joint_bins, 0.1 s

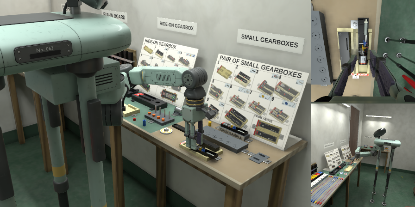R joints -52 88 78 137 82 95 3, 538 -108 43, 0 -8 -100, -100 -2 0, 35. Torso joints 609. Base. Camera -261 -836 628, 59 71 -37, 77 -64 -1

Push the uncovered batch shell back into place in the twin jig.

129 128 129 128 129 127 128 75 128 128 128 128
